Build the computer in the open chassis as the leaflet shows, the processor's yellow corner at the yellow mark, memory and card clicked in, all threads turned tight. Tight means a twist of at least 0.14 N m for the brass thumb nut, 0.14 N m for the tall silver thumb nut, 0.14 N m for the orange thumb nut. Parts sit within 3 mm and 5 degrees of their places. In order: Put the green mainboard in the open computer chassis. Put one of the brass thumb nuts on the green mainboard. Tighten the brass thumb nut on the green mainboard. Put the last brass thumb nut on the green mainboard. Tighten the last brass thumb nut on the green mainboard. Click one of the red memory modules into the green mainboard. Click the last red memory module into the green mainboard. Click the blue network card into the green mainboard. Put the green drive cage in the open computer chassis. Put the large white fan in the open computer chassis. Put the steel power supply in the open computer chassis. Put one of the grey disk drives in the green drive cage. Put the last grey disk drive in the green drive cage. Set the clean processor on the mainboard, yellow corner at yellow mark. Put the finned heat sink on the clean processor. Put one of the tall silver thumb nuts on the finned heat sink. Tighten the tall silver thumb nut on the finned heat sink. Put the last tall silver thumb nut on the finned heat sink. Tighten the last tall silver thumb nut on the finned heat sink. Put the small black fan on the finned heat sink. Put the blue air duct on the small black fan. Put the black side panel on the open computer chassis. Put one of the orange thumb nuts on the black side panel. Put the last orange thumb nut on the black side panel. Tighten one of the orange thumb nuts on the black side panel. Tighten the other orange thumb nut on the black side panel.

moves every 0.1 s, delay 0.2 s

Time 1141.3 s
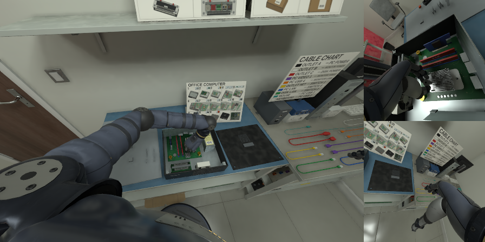C551 R629591280500600500536500593096t515488623i521606624m504606625r487607622l472604602e627552177 L516669341516598512577480560016t515469624i524437625m506439624r490459556l478459551e457595330

L502501500500439500500
L502501501500440500500
L502500501500440499500
L501500501501439499500e468508492
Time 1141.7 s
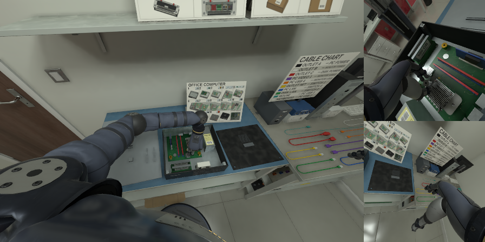C551 R629591280500600500536500593096t515488623i521606624m504606625r487607622l472604602e627552177 L516669341500597522502478597021t515471623i524435625m506436625r490459556l478459551e448600327

L501500502501439500500t500501500r500501502l500501501
L501500502500447499500t500501501i500499501m500499501r500500504
L501499501500469499500r500501504l500502505
Lt500501501i500499500m501499500r500501506l500501504
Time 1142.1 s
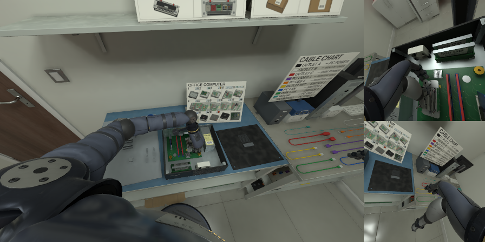C551 R629591280500600500536500593096t515488623i521606624m504606625r487607622l472604602e627552177 L516669341482597514426477563021t516471623i524435625m506435625r490459557l478459552e436603323

hold
Lm500499500r500500504l501500502
hold
L500500500t500498500i500501500m500501500r500500502l501501503
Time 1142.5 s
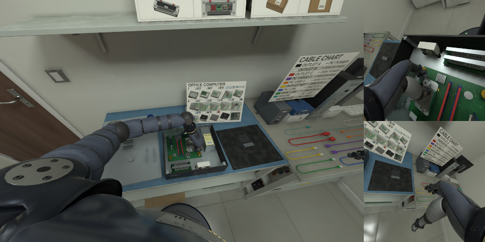C551 R629591280500600500536500593096t515488623i521606624m504606625r487607622l472604602e627552177 L516669341480597511416477549024t515473624i524434625m506434625r490460564l478460556e435604323

Lt500495500i500504500m500505500
L500500500501499500500t500495500l500500502
Lt499495500i500504500m500505500
L500500500500501500500t500495498m500502499
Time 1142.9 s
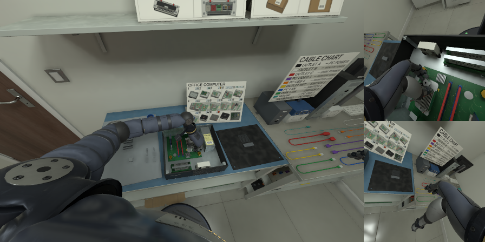C551 R629591280500600500536500593096t515488623i521606624m504606625r487607622l472604602e627552177 L516669341480597511416477549019t516470624i524436625m506437625r490460566l479461559e435604323

L500500499500518500500t502479492i498508497m500508496r500499498l500500498
L499500499500542500500t504467484i497515494m499515492r500500497
L499500498500556500500t504465483i497516493m499516492l501500497
L499500498499560500500t504465482i498517493m499517491r500500497l501499497
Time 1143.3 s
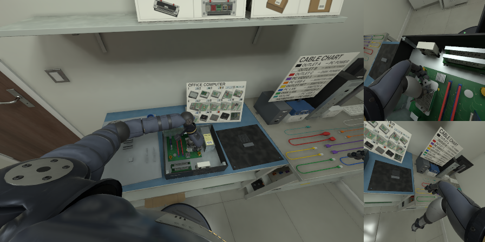C551 R629591280500600500536500593096t515488623i521606624m504606625r487607622l472604602e627552177 L516669341483597515426477564012t516466624i523440625m506439625r490460565l479461558e439603324

L498499498499560500500t503465482m500516492r500500497
L498499499500560500500t502466483i498515494m500514493l500500498
L498499499501560501500t502469485i497514495m501511495r499500497l500500498e524487508
L497499499501560501500t501472487i497512495m500510495l500500498
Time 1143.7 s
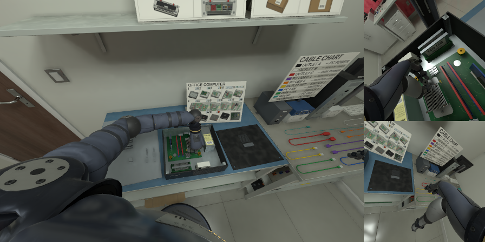C551 R629591279500600500536500593096t515488623i521606624m504606625r487607622l472604602e627552177 L516669341502597522503478597010t517465623i524440624m505441623r491460561l479460555e450599328

L498499500498560503500t500474489i498511496m500509496r500499497l500499498
L498499501496559506500t500476490i498510496m500508496l500499498
L499499501497542506500t499478491m501507497r500499498
L499499500499518503500t498479491r500499499l500499499
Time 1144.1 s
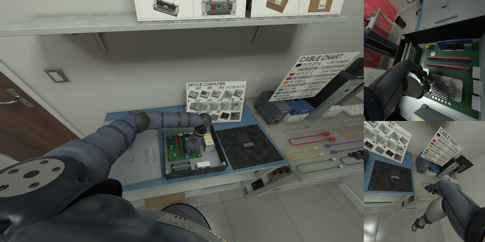C551 R629591280500600500536500593096t515488623i521606624m504606625r487607622l472604602e627552177 L516669341516598512578480559010t517466624i523440625m505441624r490460558l479460553e460593330

Lt496478491i499512496l500499499
Lt496476490i499513495m499509496r499499499
Lt497478491i499512496
Lt498490496i499505498m500504498r500499500
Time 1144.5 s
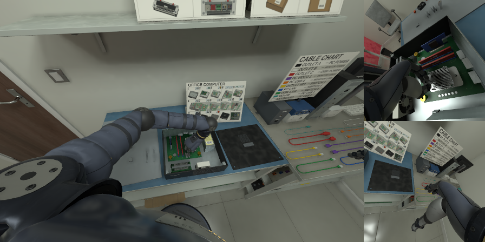C551 R629591280500600500536500593096t515488623i521606624m504606625r487607622l472604602e627552177 L516669341515599506592484536011t519466623i524439625m506441624r490459557l478458551e462592330

L498499500500499500500t500501500i499499500m501499500r501500501
L498500499502484498500t500502500i499498500m501498500
L498500499504464495500t500502500i499496500m501496500r500501500e484505499
L499500498503452495500t500502500i500496500
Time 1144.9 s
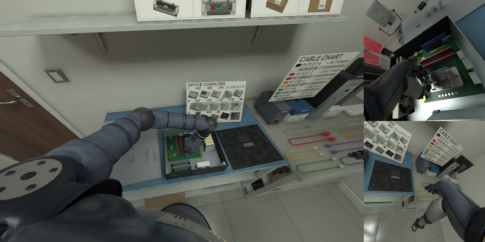C551 R629591280500600500536500593096t515488623i521606624m504606625r487607622l472604602e627552177 L516669341515598508588483545015t519468624i523438625m506439624r491458557l478458551e460593330

L501500499502448497500i500498500m500497500
L502500499501447499500i500501500m500499500
L502500499500448500500i500501500
L501500499499448500500t498502500i500500501m500499500r500500503l500501501e478508496
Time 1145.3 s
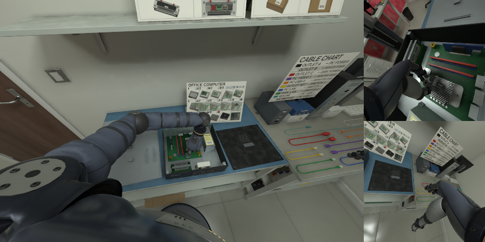C551 R629591280500600500536500593096t515488623i521606624m504606625r487607622l472604602e627552177 L516669341508597522533477591020t519470624i523435625m506436624r490459557l478458551e453597329

L502500500500449500500t497502501i500499501m500498501r500501504l501502505
L501500501500464499500l500502504
L500500500500484499500i500499500r500501505
Lt499500500l501502503
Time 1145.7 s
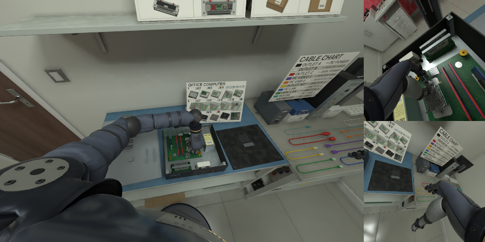C551 R629591280500600500536500593096t515488623i521606624m504606625r487607622l472604602e627552177 L516669341492597521467478592023t517472624i523435626m507434625r490460560l479460555e445600327

Lt499500500r500499503l501501503
Lr500500502
Lr500500502
Lt499494500i501505500m500505500l500499502
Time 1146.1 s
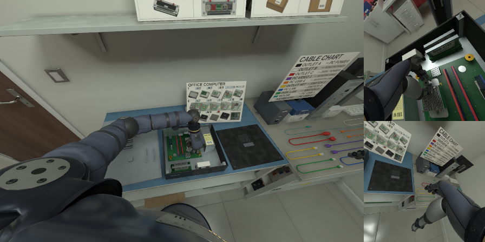C551 R629591280500600500536500593096t515488623i521606624m504606625r487607622l472604602e627552177 L516669341492597521464478591023t516472625i523434626m507434625r491460564l479462558e444601326

hold
Li500506500m500505500
Lt501494498i499502499m500501499
L500500500500507500500t502482494i498507497m499506497r499499498l500500498
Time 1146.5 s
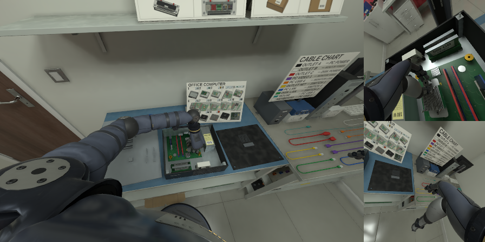C551 R629591280500600500536500593096t515488623i521606624m504606625r487607622l472604602e627552177 L516669341492597521464478591016t515469625i524438626m507438625r491460566l479461559e444601326

L499500500500526500500t503474489i498511495m499510495r500500497
L498499499500544500500t503473489i498513495m499511495r500500497l501500497
L498499499500551500500t503470486i498515494m500512494r500500497
L498499499500553501500t501469485i498515494m500512494r500500497l501499498
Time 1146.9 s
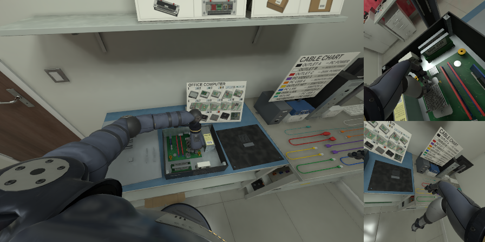C551 R629591279500600500536500593096t515488623i521606624m504606625r487607622l472604602e627552177 L516669341500597522498478597011t517466624i523440625m505441624r490460563l479461557e449599327

L497499500501553501500t498471486m500510495r500500497l500500498e518487507
L496498501500552501500t495472487m500508495r500500497l500500498
L497498502497552504500t493475489i497514495m500507497l500500498
L498498502496546506500t492477490i497513495m500506497r500499497l500499498
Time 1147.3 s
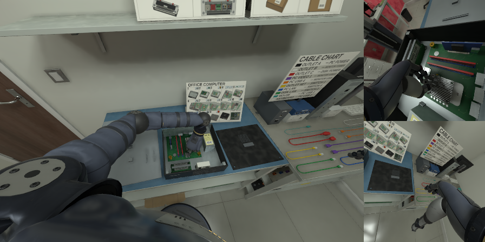C551 R629591280500600500536500593096t515488623i521606624m504606625r487607622l472604602e627552177 L516669341516597516567477570008t522464623i524439625m505443623r490460560l479460555e456595330

L498498502498527505500t491479491i498512496m500504498l500499498
Lt488482492i499511496m501503497l500499498
Lt487484493i499512496m501502498r499499499
Lt486485494l500499499
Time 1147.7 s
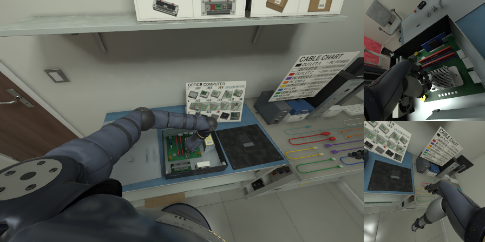C551 R629591280500600500536500593096t515488623i521606624m504606625r487607622l472604602e627552177 L516669341515599505592484536008t523463623i524438625m505444624r491459557l479459552e461592331

Lt494491497i499508498m501502499
Lt498497499i500502500m500501500r501500500
L497498501501494499500t501500500i500499500m500499500l500501501
L497499500503474496500t500501500i500497500m500497500
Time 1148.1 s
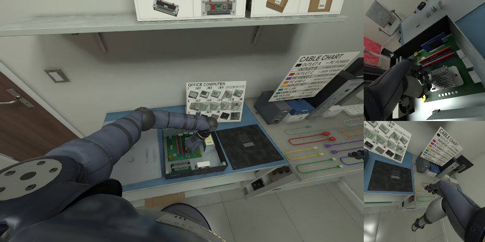C551 R629591280500600500536500593096t515488623i521606624m504606625r487607622l472604602e627552177 L516669341515599505592485536010t523465624i524438625m505443624r490458557l478458551e462592331

L498499500504456494500t500502500i500496500m500496500
L499500499503448496500t500502499m500496500e481508497
L500500499501446499500i500499500
L502500499500446500500i500501500
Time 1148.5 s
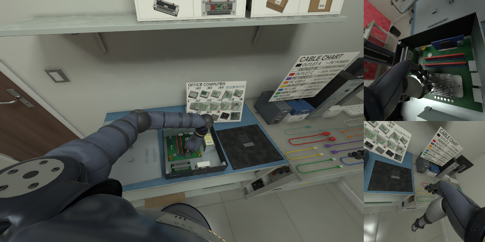C551 R629591280500600500536500593096t515488623i521606624m504606625r487607622l472604602e627552177 L516669341514597518560478577017t523469624i524434625m505439624r491459557l478459552e456595330

L503500499500447500500t498502500i500501500m500498500r499501502l501500502
L502500500500448499500t495503501m501497501r499501504l501502503
L501500501500454499500t494503501i499499500m501497501l501501505
L500500500500474500500
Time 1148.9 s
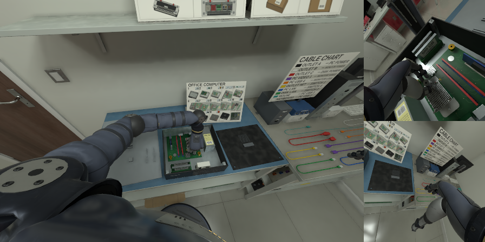C551 R629591280500600500536500593096t515488623i521606624m504606625r487607622l472604602e627552177 L516669341497597522487478597020t521470623i524435625m505437624r490459559l479460554e448600327

L500499500500492500500r500500502l500500503
Lt498501500m500499500r500500502
L500500500r500500502l500500502
Lt499496500i500505500m500504500r500500504
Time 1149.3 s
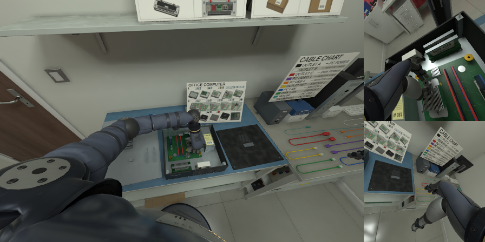C551 R629591280500600500536500593096t515488623i521606624m504606625r487607622l472604602e627552177 L516669341492597521465478591023t516472624i523434625m506435625r490460562l479461558e445601326

hold
Li500505500m500505500
Lt500499500m500501500
L500500500500506500500t501484495i499508497m500507497r500500499l500500499e502496503
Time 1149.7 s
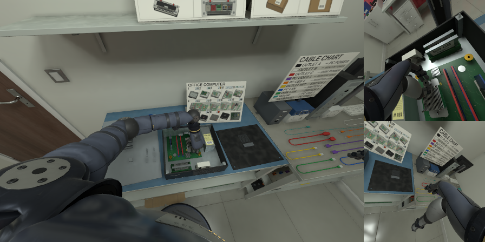C551 R629591280500600500536500593096t515488623i521606624m504606625r487607622l472604602e627552177 L516669341492597521465478591017t515470624i523438626m506438625r490460566l478461559e445601326

L499500500500526500500t503470487i498515494m500513493r500500497l500500497
L498500500500544500500t505462481i497519492m499517491l501500497
L498499499500551500500r500500497
L498499499500552500500t502465482i497519492m499516492r500500497l501499498
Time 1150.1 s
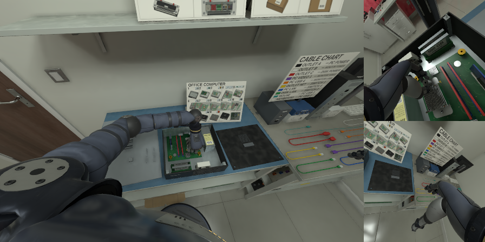C551 R629591279500600500536500593096t515488623i521606624m504606625r487607622l472604602e627552177 L516669341500597522499478597010t518466623i524440625m506442624r490460563l478460557e449599328

L498499500500553500500t499467483m501513493l501499498
L498498500500553501500t495471486i497517493m502510495r500500497l500500498e516487506
L498498500497552504500t491480491i496513495m503508496r500500497l500500498
L497498502496546506500t485486494i496512496m502503497l500500498
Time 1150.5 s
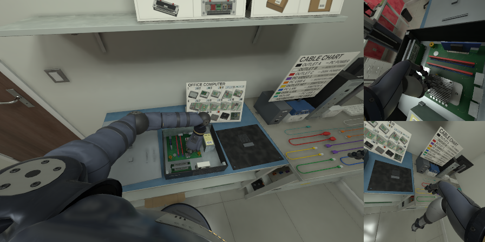C551 R629591279500600500536500593096t515488623i521606624m504606625r487607622l472604602e627552177 L516669341516597516568478570002t527460621i526440625m504446623r490460560l479460554e457595329

L496498502498527504500t489491497i497511497m501500498r500499497l500499498
Lt487497500i497508498m501496500l500499498
Lt485501501i498507498m501494501
Lt485503501i499505498m501493502r499499499l500499499
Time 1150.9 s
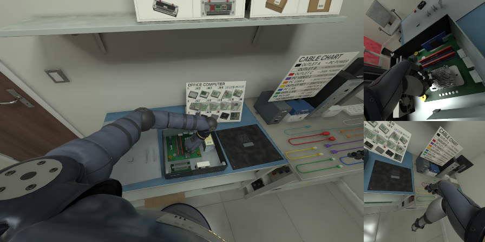C551 R629591280500600500536500593096t515488623i521606624m504606625r487607622l472604602e627552177 L516669341515599505592484536000t531458621i524438626m505449622r490459557l478459552e461593331

Lt489503501i499505499
Lt489506502i499501499m501490503r500500502l500501501
L497498503t488512503i500496500m501485503r500501506l501501503
Lt491511502i500493500m501485503l501502507
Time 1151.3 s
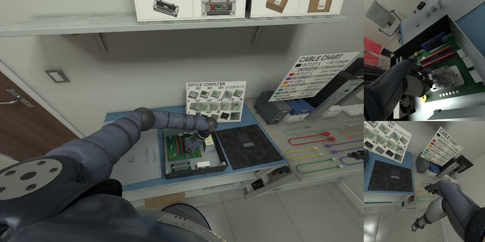C551 R629591280500600500536500593096t515488623i521606624m504606625r487607622l472604602e627552177 L516669341515599505592484536009t526465623i524438626m505446622r490459557l478458551e461592331

L500499501t491509500m501490501l501502507
L501497500t495505500r500500502
R501500499 L501493500r500500502l500500502
L499487500500499500500r500500502l500500501e499487507
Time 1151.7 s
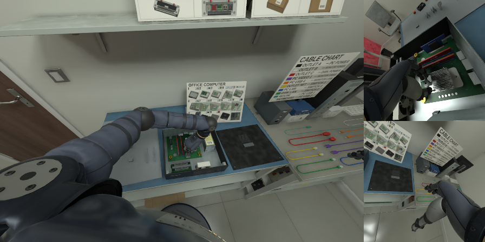C551 R629591279500600500536500593096t515488623i521606624m504606625r487607622l472604602e627552177 L516668341515599505592484536031t515476624i524431626m506430625r490460563l479461559e462592331

L496481501500496500500r500500502e495481510
L487477504500491501500t500499500r500500502
L478478506499484501500
L468483508499476501500
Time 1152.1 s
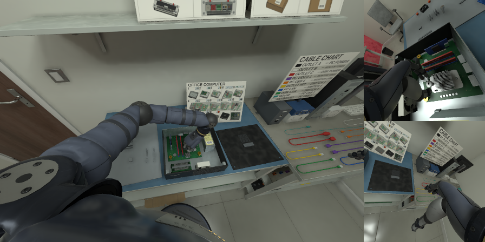C551 R629591279500600500536500593096t515488623i521606624m504606625r487607622l472604602e627552177 L513661342514599507590485542031t515477624i524431626m507430625r490460565l479461560e458586334

L460488511499469502500
L455492513498465502500
R499500501 L453494513498464501500
L452495513498464501500e452494493
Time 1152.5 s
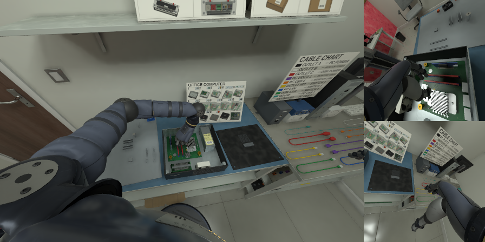C551 R629591279500600500536500593096t515488623i521606624m504606625r487607622l472604602e627552177 L497655347508599510564487576031t515476624i524431626m507430625r490460566l479461560e441584335

L452496514498463501500e454492491
L452498514497463501500
L452500513497464500500
L453503514498464500500
